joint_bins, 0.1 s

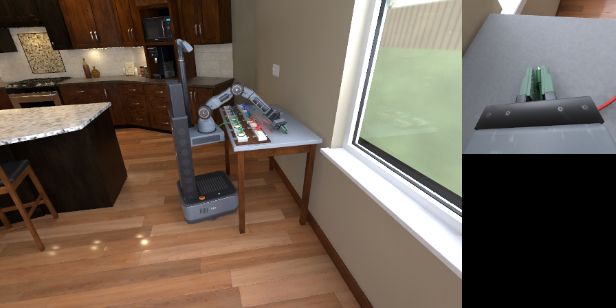R joints 24 51 83 -90 47 -55, 576 -379 842, 16 -87 -47, -98 -18 0, 11. Torso joints 403. Base. Camera -355 -1822 1499, 29 85 -45, 94 -34 -4

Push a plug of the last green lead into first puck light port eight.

128 126 129 129 128 126 1 128 128 128 128
